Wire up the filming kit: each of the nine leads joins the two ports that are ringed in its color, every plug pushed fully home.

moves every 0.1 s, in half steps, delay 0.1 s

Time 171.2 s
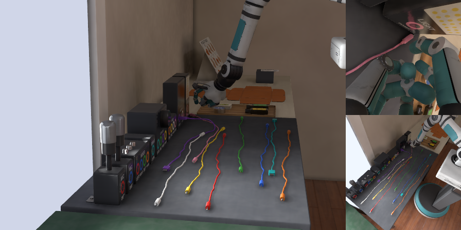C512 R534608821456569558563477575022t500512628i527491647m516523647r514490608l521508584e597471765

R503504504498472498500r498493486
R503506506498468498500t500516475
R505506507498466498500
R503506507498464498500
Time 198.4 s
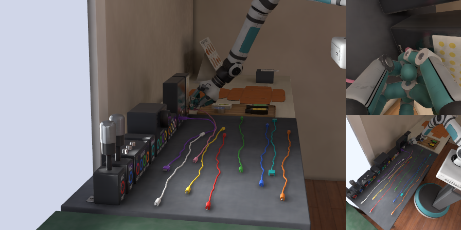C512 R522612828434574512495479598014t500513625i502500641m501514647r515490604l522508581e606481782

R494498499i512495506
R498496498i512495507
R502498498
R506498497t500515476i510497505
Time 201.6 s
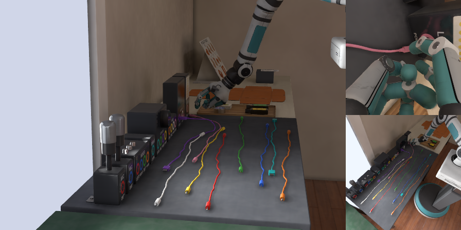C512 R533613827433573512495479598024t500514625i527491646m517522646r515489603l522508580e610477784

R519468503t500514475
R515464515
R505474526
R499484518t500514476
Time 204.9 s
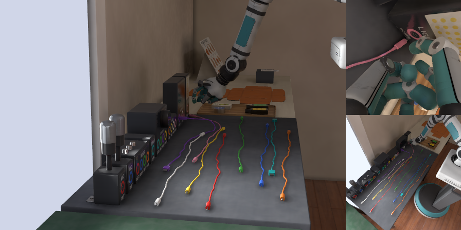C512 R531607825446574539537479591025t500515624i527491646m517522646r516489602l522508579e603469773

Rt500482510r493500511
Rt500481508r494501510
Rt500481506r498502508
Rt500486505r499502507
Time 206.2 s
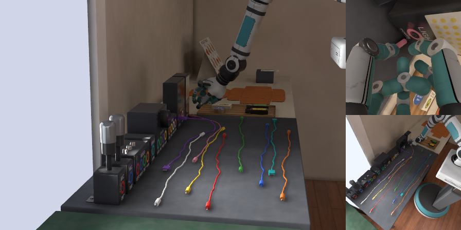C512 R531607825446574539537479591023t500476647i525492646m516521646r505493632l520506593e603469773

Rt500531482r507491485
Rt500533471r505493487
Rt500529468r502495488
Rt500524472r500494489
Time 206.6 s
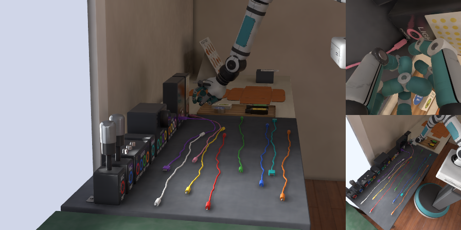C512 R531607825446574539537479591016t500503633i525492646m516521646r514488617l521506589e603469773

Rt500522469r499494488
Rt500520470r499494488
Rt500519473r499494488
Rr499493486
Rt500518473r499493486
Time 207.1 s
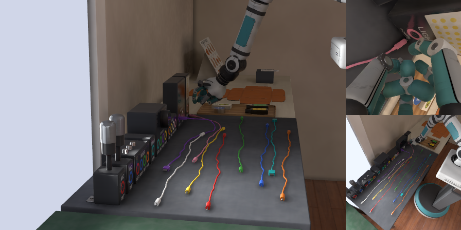C512 R531607825446574539537479591020t500511628i525492646m516521646r514490609l521508585e603469773

Rr499493486
Rt500518471r499493485
R502500500
R498514502t500517474r499493485
R497530505t500517475
R495542505
R495544507t500517474
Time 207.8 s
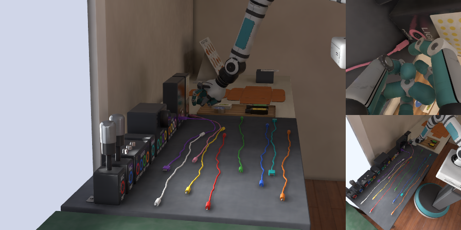C512 R531612825446574539537479591021t500511628i525492646m516521646r514490607l522508583e602475774

R497538505t500516473
R500530502t500516472
R500524500
R502522500t500516475r498493487
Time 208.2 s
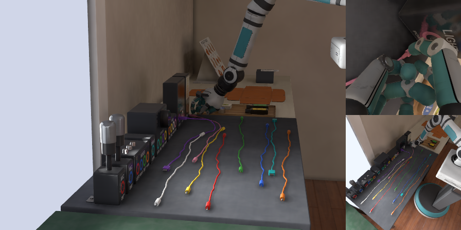C512 R530620826446574539537479591021t500512626i525492646m516521646r514490606l522508582e600482775

R502512500
hold
hold
Rt500516473
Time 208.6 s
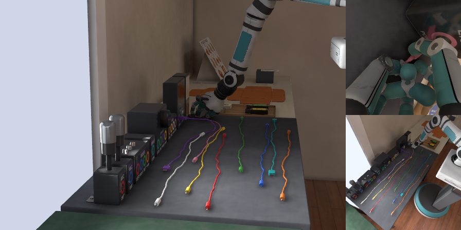C512 R530622827446574539537479591021t500512627i525492646m516521646r514490606l522508582e600484776

Ri490503500m494492500
hold
Rt500516475i490503500m494492500
Rt500516476i491503499m496495500
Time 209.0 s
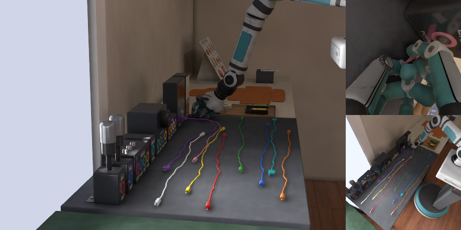C512 R530622827445574539537479591017t500512626i520494647m512517647r514490605l522508582e600484776

Ri489504498m495493499
Rt500516475i488505497m494491498
Rt500516474i485506494m493489497
R504506497t500516473i485506491m494488495
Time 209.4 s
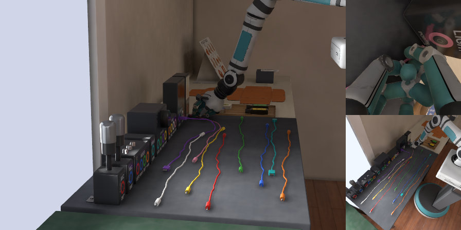C512 R530621827445574539537479591014t500512627i515495649m508513648r514490606l522508582e600483775

Ri489506492m495487492
Rt500515476i495506495m500491495
Ri500506496m505494496
Ri502507497m507495497
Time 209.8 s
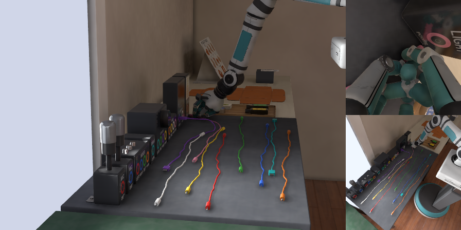C512 R529621827445574540537479590013t500512626i512495647m507512648r514490605l522508582e600483775

Rt500515475i502507497m508494497
R502500498t500515474i500507497m505491495
R502488500i496507498m502489495
R500478500i493507498m498486495
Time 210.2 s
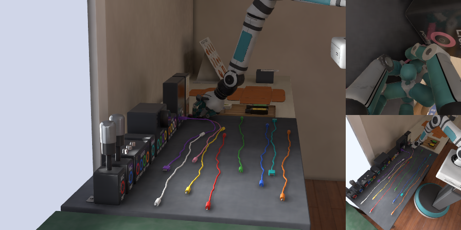C512 R530622826446574539537479591016t500512626i517496646m512514647r514490605l522508582e600483775

R502472500t500516476i491507499m496485495
R500474500i491506499m496488497
R502484500i490508497m496488497
Ri492509495m497490497
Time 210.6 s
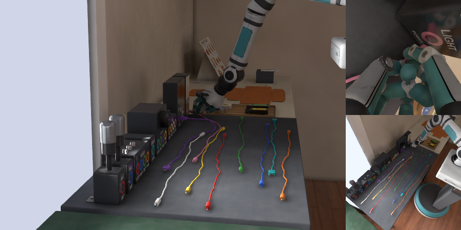C512 R530617826446574539537479591012t500513626i512494648m507510647r514490605l522508581e601479775

hold
hold
hold
R502496500500494500500
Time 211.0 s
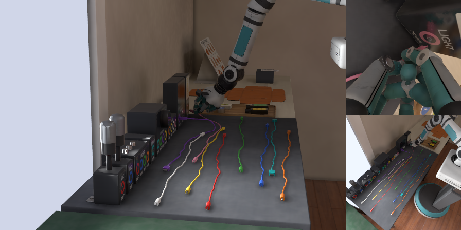C512 R530617826446574539537479591011t500513626i510495647m505509647r514490605l522508581e601479775

R504494501500488498500
R509490502500482498500
R511488502497476496500
R513488502497470496500
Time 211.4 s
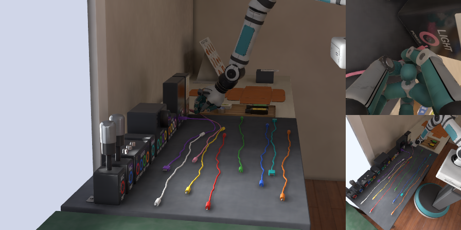C512 R530616827443575534529479593011t500513627i510495647m505509647r514490605l522508581e603478776

R513486504497468496500
R511486504497468496500
R511486504499468494500
R520490498499476496500
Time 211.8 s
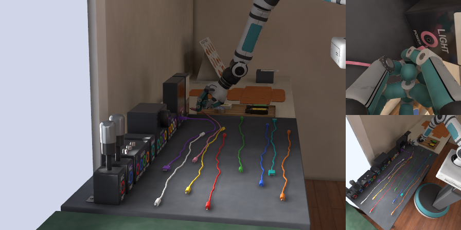C512 R532613827439577520507481598011t500513626i510495647m505509647r514490605l522508581e607476781

R527492493500484498500
R521496492500490498500
R509498496
hold
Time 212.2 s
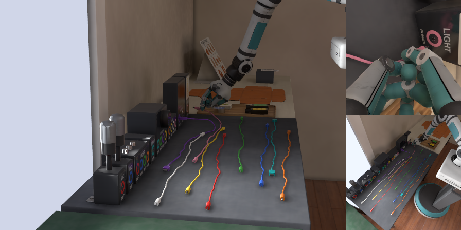C512 R537612826439579511493481598011t500513627i510495647m505509647r514490605l522508581e610474783

hold
R492496500499500492500
R482496501497500484500
R478494502497502482500
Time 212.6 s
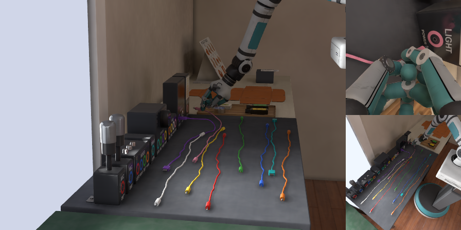C512 R536612826441580510492482598011t500513626i510495647m505509647r514490605l522508581e610474783

R482496503497502484500
R486496503499502486500
R490496502
R492496501500500498500
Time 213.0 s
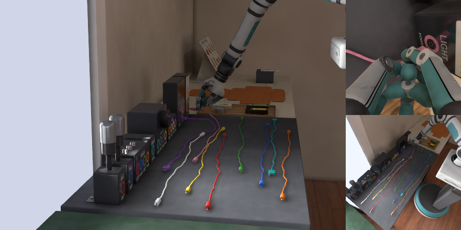C512 R531612827452587510491484598012t500513626i510495647m505509647r515490605l522508581e607475780

R496498499
R496498499
R498500500
R498500500
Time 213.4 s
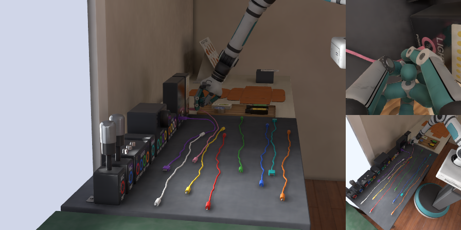C512 R530612828453588509491485598012t500514626i509495647m504509647r515490604l522508581e606476780

R496498501
R494496499t500514474i507501499m507505500
R492498500i512502501m510505501
R490498500t500514477i512505500m512504500
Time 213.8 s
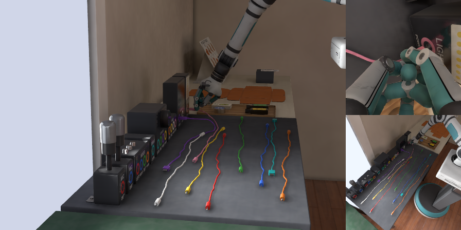C512 R530612828453588509491485598012t500514625i510494645m504510645r515490604l522508580e606477780

R488498502i515506502m515504501
R486496503i516509504m517504503
Rt500514476i514512505m518502505
Rt500514475i499508501m500499502
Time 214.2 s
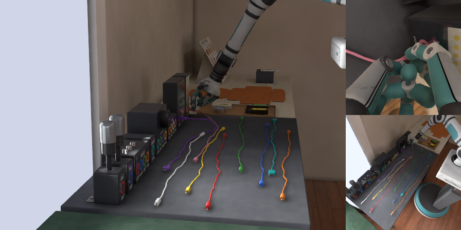C512 R527612828452587509491485598021t500514626i524500647m519514647r515490604l522508580e605478780

Ri489501500m487497500
Ri486492500m480502500
Rt500515477i483488498m480500498
Rm493496498
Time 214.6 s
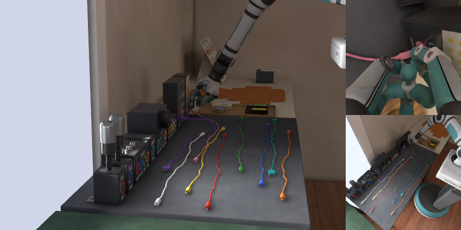C512 R527612828452587509491485598017t500513625i518499649m510515649r515489603l522508580e605478780

Ri503493499m510505500
Rt500514476i511500501m512504501
Rt500514475i512503501m510505500
Ri512502500m506504499
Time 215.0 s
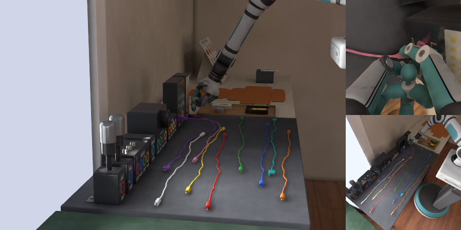C512 R527612828452587509491485598019t500514626i514489648m509518648r515490604l522508580e605478780

Ri508501499
Rt500514477i505500498m502502499
Ri502500499
hold
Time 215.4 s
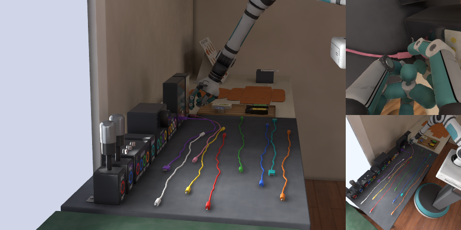C512 R527612828452587509491485598023t500514625i525492647m515521647r515489603l522508580e605478780

Rt500514476
Rt500514475
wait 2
Rt500514477
R504496499
R510486498
R520476496501500504500t500514476
R522476500502500510500t500514475
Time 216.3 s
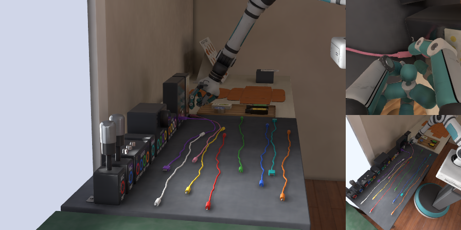C512 R528611828452587509491485598023t500514625i525492647m515521647r515489603l522508580e607475780

R523484502503500514500
R520488506503500516500
R520490508504498520500t500514477
R520492508504498524500
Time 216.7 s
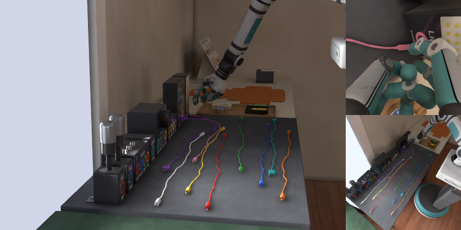C512 R532607829443582511493482598023t500514624i525492647m515521647r515489603l522508579e610472782

R516494509504500520500
R511494506503500514500t500514476
R507496503501500508500
Rt500514475
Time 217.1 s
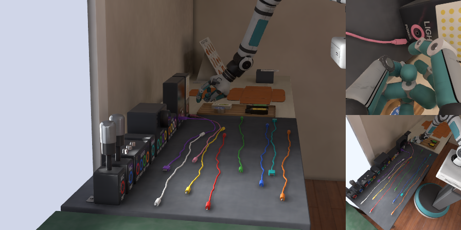C512 R535606831434574512495479598023t500514625i525492647m515521647r515489603l522508580e613472785

hold
Rt500514477
Rt500497506i492502500m495493500r495497508
Rt500479515r492501513
Rt500480512r488506518
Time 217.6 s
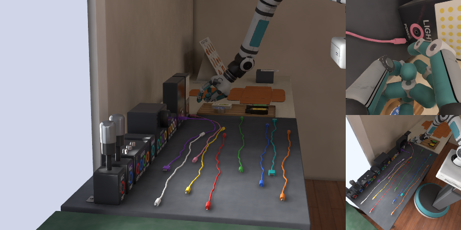C512 R535606831433573513495479598014t500507632i520493647m512517647r512488610l522507585e613473785

Rt500480509r489509517
Rt500485506r491512516
Rr490514515
Rt500494502r490515514
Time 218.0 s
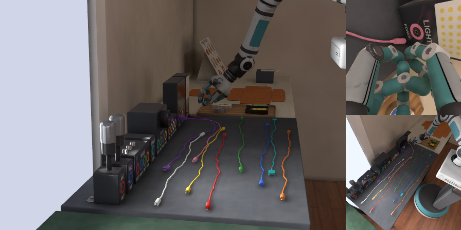C512 R535606831433573513495479598007t500485642i517494647m510515647r500500631l520506592e613473785

Rt500497501r490514512
Rt500498501r492510509
Rr494508507
Rt500498502r496505505
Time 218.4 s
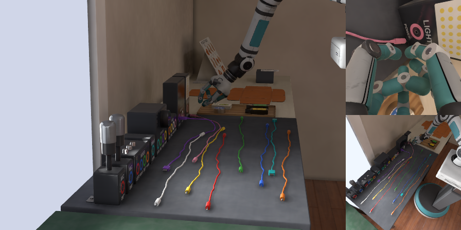C512 R535606831433573513495479598020t500482644i517494647m510515647r489515644l520506593e613473785

Rt500498502
Rt500497502r499502501
hold
R498500498500506502500t500498501
R491504498501512504500
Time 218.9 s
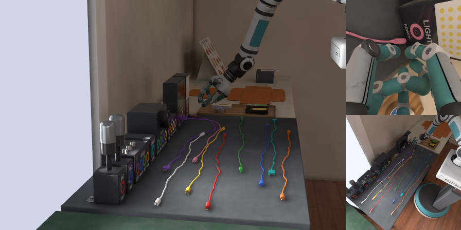C512 R535606831433573513495479598025t500479646i517494647m510515647r487518647l520506593e613473785

R485510495501522506500
R481512495503528507500
R478514494503532507500
R477516494503534507500
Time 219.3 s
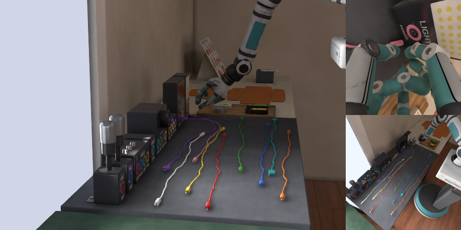C512 R532608831433570523510478597026t500478646i517494647m510514647r487518646l520506593e609475782

R477518494503536507500
R479518496505534507500
R485522497505526505500
R492526500503516504500
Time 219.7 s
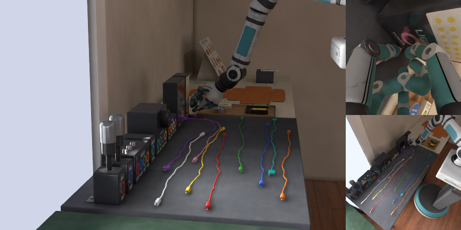C512 R527612830437566541535477591026t500478646i517494647m510514647r487518646l520506593e602480777

R498528500501508504500
R500524500500504502500
R502512500
hold
